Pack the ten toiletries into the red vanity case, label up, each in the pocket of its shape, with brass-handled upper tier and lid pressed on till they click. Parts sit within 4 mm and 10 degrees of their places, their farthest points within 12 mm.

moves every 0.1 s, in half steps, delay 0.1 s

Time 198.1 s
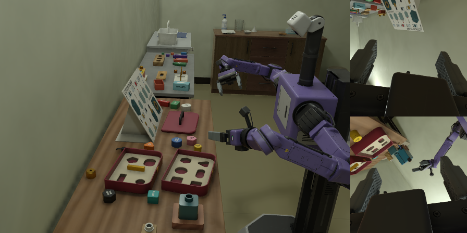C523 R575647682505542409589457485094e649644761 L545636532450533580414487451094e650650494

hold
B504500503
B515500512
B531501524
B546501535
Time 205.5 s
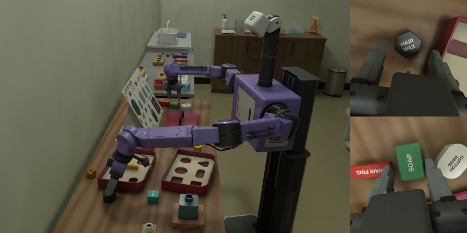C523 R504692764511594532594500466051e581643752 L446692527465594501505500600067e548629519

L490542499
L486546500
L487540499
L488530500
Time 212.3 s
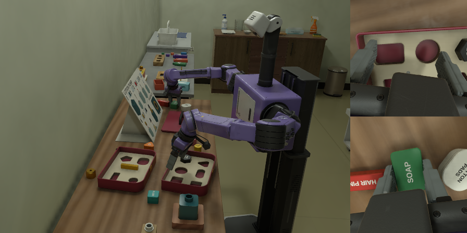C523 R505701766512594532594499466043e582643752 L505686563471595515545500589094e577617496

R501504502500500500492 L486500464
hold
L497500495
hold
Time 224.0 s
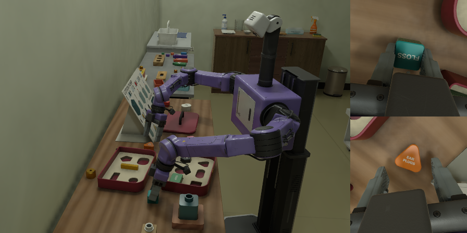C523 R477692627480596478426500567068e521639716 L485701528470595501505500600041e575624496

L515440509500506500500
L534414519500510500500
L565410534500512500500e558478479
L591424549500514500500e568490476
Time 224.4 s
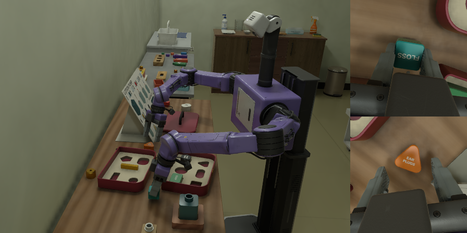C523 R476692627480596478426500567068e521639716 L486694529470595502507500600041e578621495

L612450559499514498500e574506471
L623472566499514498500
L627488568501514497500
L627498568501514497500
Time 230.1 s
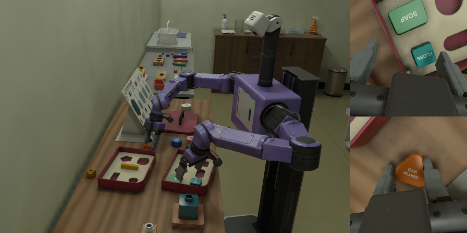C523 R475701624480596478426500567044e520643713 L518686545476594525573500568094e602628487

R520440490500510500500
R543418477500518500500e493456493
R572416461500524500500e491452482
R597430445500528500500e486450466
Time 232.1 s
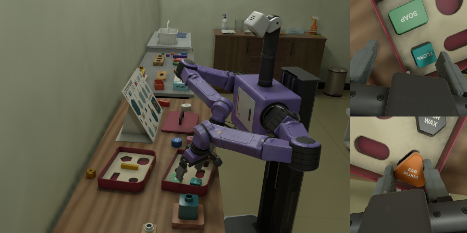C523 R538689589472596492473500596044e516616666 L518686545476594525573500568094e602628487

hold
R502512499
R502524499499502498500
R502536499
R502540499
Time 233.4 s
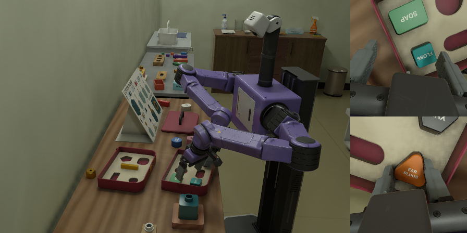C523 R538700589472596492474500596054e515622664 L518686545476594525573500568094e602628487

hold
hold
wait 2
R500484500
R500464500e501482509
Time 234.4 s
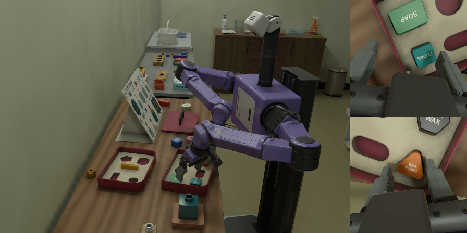C523 R538689589472596492474500597052e516618665 L518686545476594525573500568077e602628487

R494350520499504503500e526418545 L494500568e450476511
R490352537499504503500e526422559 L491500601e423462521
R483364563499504503500e527434583 L488500626e399452532
R477380586500504500500e527448604 L488500641500500500500e386444545
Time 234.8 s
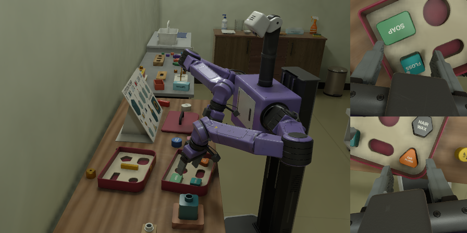C523 R537664593470595492476501597052e521603675 L517686558476594525573500569074e592623489

R471406611500506500500e524468627 L488500648e379442559
R466430629e525488643 L487500651e378444573
R464456640501506502500e527510654 L489500652e379448585
R462476648e536530660 L489500652e384454596
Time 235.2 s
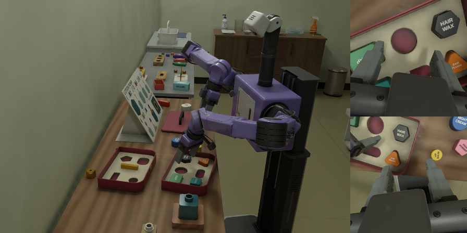C523 R532650611470595492478501598052e524599696 L515687580476594524573501569074e573614499

R461490651501504502500e544548662 L487500651e390460606
R461498654501504502500e558560660 L487500651e398466615
R461502654501506502500e572572656 L487500651e407474622
R461502654e587580646 L487500651e417480627
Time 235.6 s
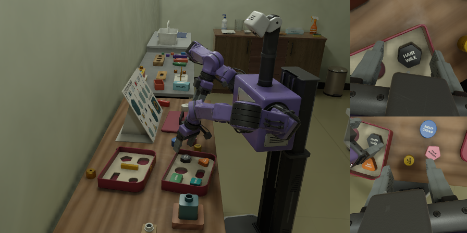C523 R526649634469595492480501598052e532608721 L513687603476594524573501568074e557608517

R461502654501506502500e601586635 L487500651e428488632
R461502654e613590620 L485502647e438496633
R461504654503506501500 L485510636e448506626
R461504654503506501500 L486520618e458514612
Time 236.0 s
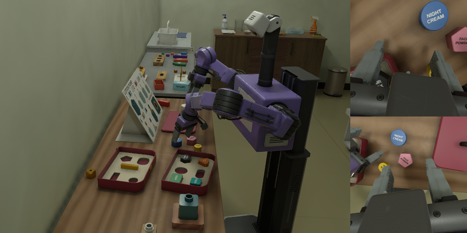C523 R521649655468594492482502598052e544618737 L511687624476594524573501568074e548606532

R461504654503506501500 L487526587e469520584
R461502654501506502500 L488526555
R461502654 L491518527
R461502654502506503500
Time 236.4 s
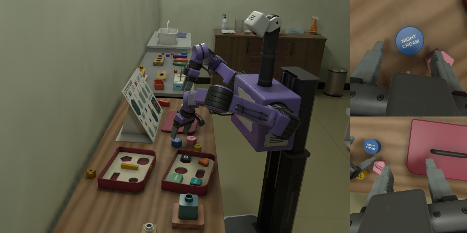C523 R515649678467594493485501599052e564631749 L509691637476594524573500568074e542608547

R461504654 L498504504500500500500
R461504654
R459504655503506501500 L500500500
R459504655
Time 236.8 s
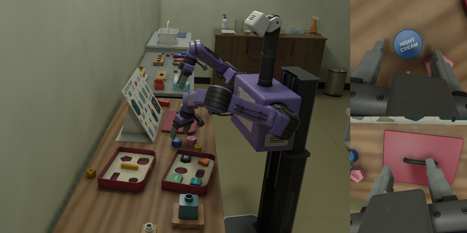C523 R508649705466594494487501599052e581643752 L509692638476594524573500568074e542609549

R456502654501506502500
R452502652501506502500
R444502650
R436504648501506502500
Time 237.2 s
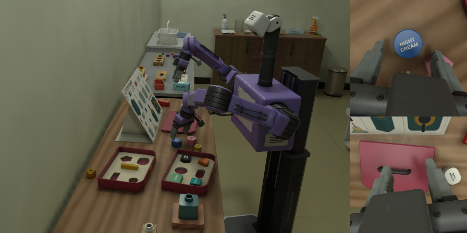C523 R502649725465593495489501599052e585646752 L509692638476594525573500568074e542609549

R424504641
R415504633504506502500
R401504623504506502500
R390504614504506502500
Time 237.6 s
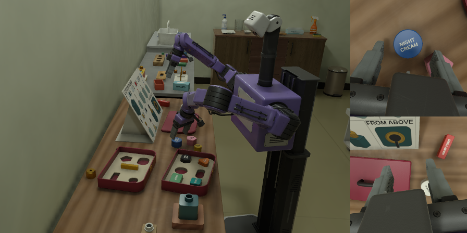C523 R489649749464593495491502600052e579643752 L509692638476594524573500568074e542609549

R380508601502506503500
R373516591502506503500
R375538580
R382564571504506502500
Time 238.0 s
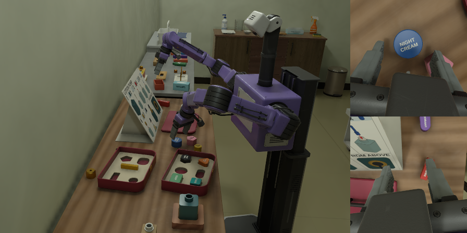C523 R472650762464593495493502600052e569637751 L509692638476594524573500568074e542609549

R396592557505506504500
R413616546505506504500
R431634533505506504500
R449644524504506502500
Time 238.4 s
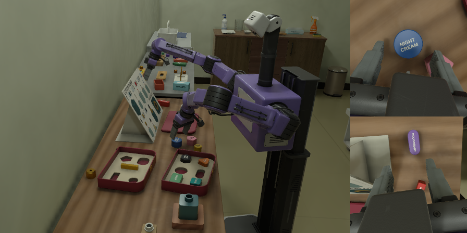C523 R456664770463593497495502600052e556630746 L509692638476594524573500568074e542609549

R462640515502506503500
R475630509
R484602505
R491574504
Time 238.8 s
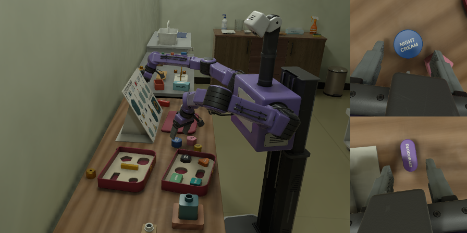C523 R450686772461592498498501600052e550633743 L509692638476594524573500568074e542609549

R497542502503502501500
hold
hold
R500502500
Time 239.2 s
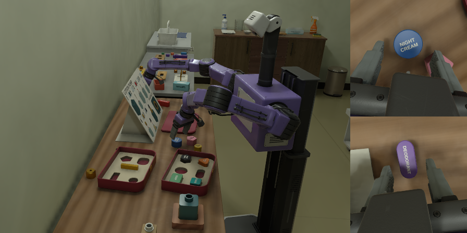C523 R449692773461592499499500600052e549634743 L509692638476594524573500568074e542609549

hold
hold
L497514502
L494528506
L491542508
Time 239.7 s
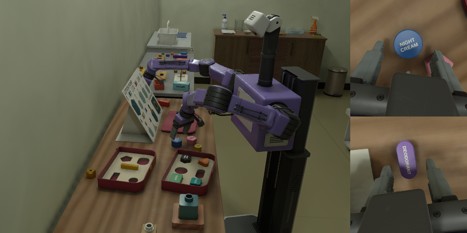C523 R449692773461592499499500600052e549634743 L509692638476594524573500568074e542609549

L489546509
L491540508
L493530507
L496520505
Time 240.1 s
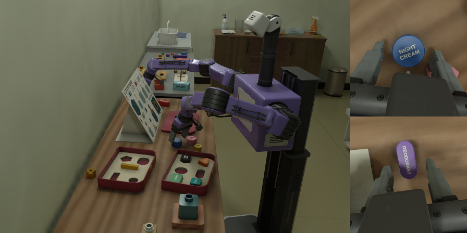C523 R449692773461592500499500600052e549634743 L507699640477594524573500568074e540613552

L497510502503500501471e496514500
L498506501e498510497
Le498508497
L500504500500500500500
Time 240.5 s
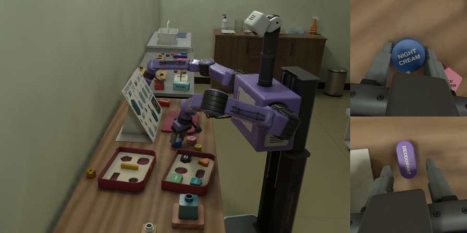C523 R449692773461592500499500600052e549634743 L507701640476594525573500568051e539615552

hold
L500504500500500500493
hold
L500504500500500500504
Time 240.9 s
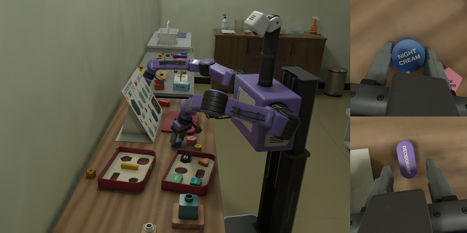C523 R449692773461592500499500600052e549634743 L507701640476594525573500568051e539615552

hold
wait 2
L500488500502498499500
L501470494502496499500
L503438475500492500500e517466468
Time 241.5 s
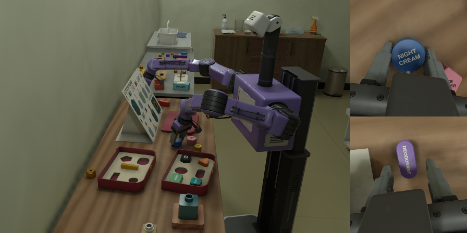C523 R449692773461592500499500600052e549634743 L507701640476594525573500569051e539615553

L504414447500488500500
L508414409500486500500
L510428379500484500500e551450391
L511452358500482500500e559464377
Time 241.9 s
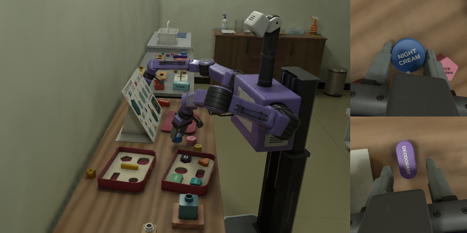C523 R449692773461592499499500600052e549634743 L507690634475594524569500572051e543608546

L513470347499482498500e565480372
L513484342499482498500e574492374
L514494341497482499500e580502377
L514498341497480499500e586512383
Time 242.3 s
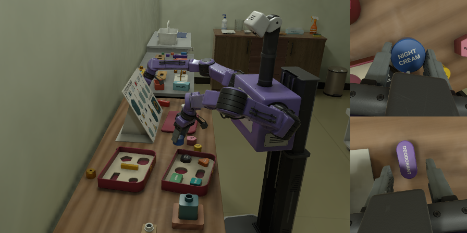C523 R449692773461592499499500600052e549634743 L509684609473594522561500579051e556604521

L515502343497480499500e592520388
L513510354499482498500
L513520373499484498500
L510528408499488498500
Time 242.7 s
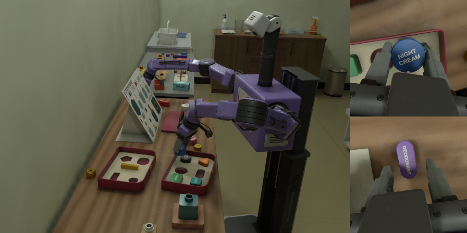C523 R449692773461592499499500600052e549634743 L510684588471594518554500584051e566606508

L507530441
L503524472
L501514487500498500500
hold
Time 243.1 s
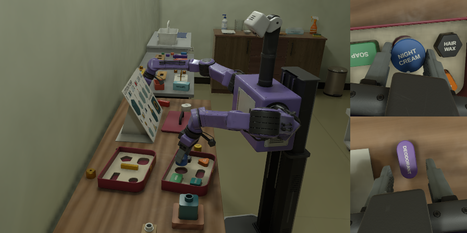C523 R449692773461592500499500600052e549634743 L512689576471594517549500587051e573610501

hold
hold
hold
L500512500
L500524500
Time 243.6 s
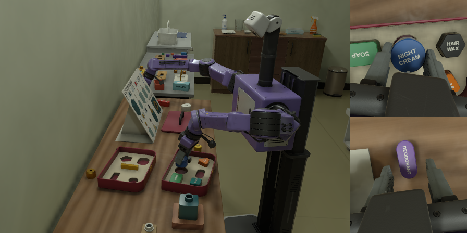C523 R449692773461592500499500600052e549634743 L512689575470594517549500587051e574610501

L500536500e487516501
L501538497498500501500e487518501
L499536498e487518501
L502532499
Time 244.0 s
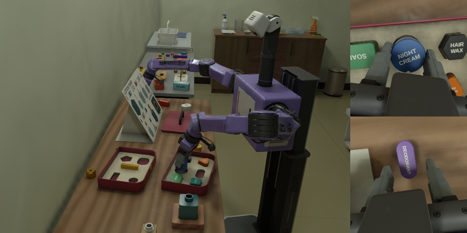C523 R449692773461592500499500600052e549634743 L512694575470594516549500587051e572613501

L500528500
L502524499
L500518500
L500514500500500500510
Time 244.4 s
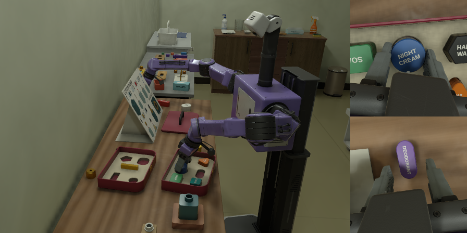C523 R449692773461592500499500600052e549634743 L512698575470594516549501587051e570614501

L500508500500500500508
hold
hold
hold
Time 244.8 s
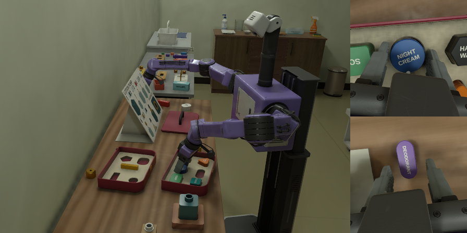C523 R449692773461592500499500600052e549634743 L512700575470594516549501587059e570615501

hold
R494512499 L500484500
R488526496 L497466499500498500500
R484540494 L478438500500492500500
R482544495 L451420498500486500476e498468516
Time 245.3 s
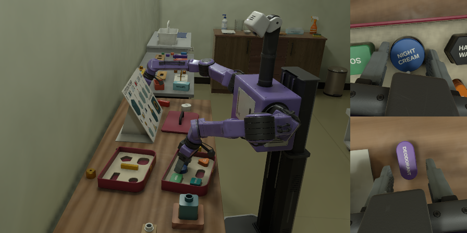C523 R449693772461592500499500600052e548634742 L512698575470594516549501587059e570614501

R483538496 L412424497500482500500e476470530
R487530499 L381442496500478500500e453480545
R490520499 L359466495500476500500e434492557
R494512499500500500472 L349482495502474499500e425504565
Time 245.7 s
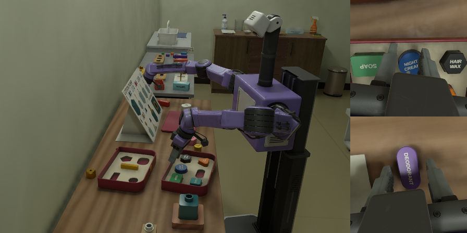C523 R446699772461592499499500600052e544635740 L501687575469594513541501591035e568609505

R497506499 L346492497501474502500e422514571
R497504499 L348500496501474502500e421522577
L357510496501476502500e427532575
L375520497501478502500
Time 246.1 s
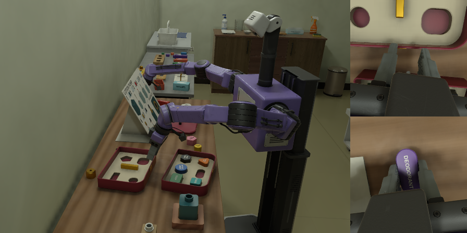C523 R445701772461592500499500600031e542636739 L475685574468594509527500596035e553611519

R500504500500500500492 L406528498499484503500
L438528499499488503500
L467522500
hold
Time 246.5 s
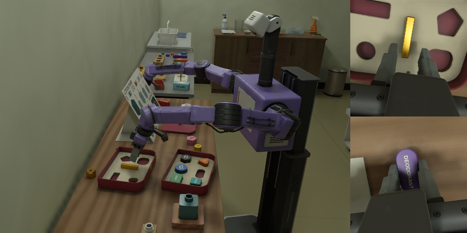C523 R445701772461592500499500600031e542636739 L461688574467594506519500598035e547615526

hold
hold
hold
R500488500
R500468500500498500500
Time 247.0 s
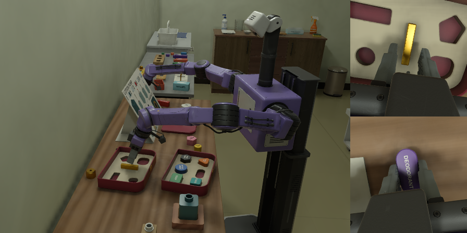C523 R445701772461592499499500600031e542636739 L459690574466594506517500599035e546616527

R500430500500492500500
R502392499500486500500
R506364498500482500500
R509352499500482500500
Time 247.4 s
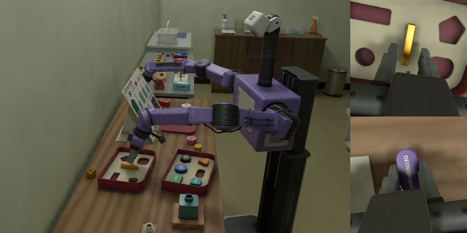C523 R445693772461592498496500600031e543634739 L459690574466594506517500599035e546616527

R520350501500480500500e507466500
R535352506500480500500
R564370514500480500500
R590394518500480500500
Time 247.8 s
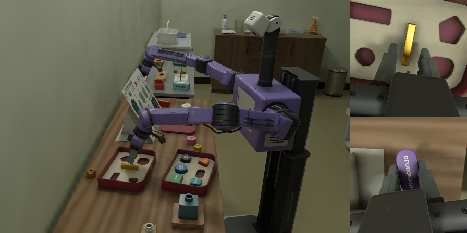C523 R448667772462592494484500599031e546627740 L459690574466594506517500599035e546616527

R615432502500480500500
R628466477500480500500
R622488438500480500500
R607498403499480498500
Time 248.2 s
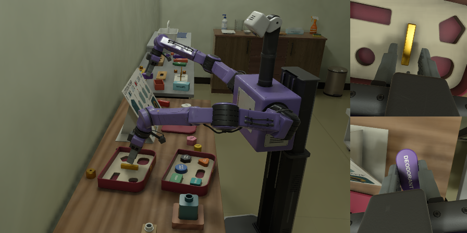C523 R465656772462592490474499597031e563633749 L459690574466594506517500598035e546616527

R585498374499478498500
R568500359499478498500
R559500351499478498500
R552502348499480498500
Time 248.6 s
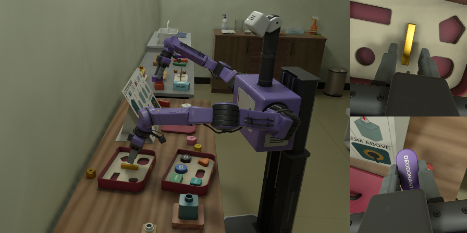C523 R477656756463592487465499594031e573641751 L459690574466594506517500599035e546616527

R549500347498480497500
R546500347499478498500
R545500345499478498500
R545502345497478499500
